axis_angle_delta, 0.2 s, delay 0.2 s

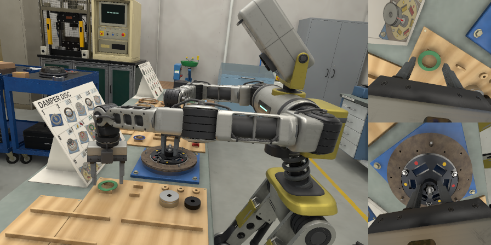R 410 -93 53, 0 0 -100, -94 35 0, 38. L 593 107 33, 0 0 -100, -98 -19 0, 68. Base. Camera 412 813 457, -5 -95 -30, -100 3 8

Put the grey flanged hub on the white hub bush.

right position: 0.0 0.0 -0.1; rotation: -0.21 0.98 0.01 0.1; gripper: 5.3
left position: 0.0 0.0 0.0; gripper: 6.8
base: 0.0 0.0 0.0
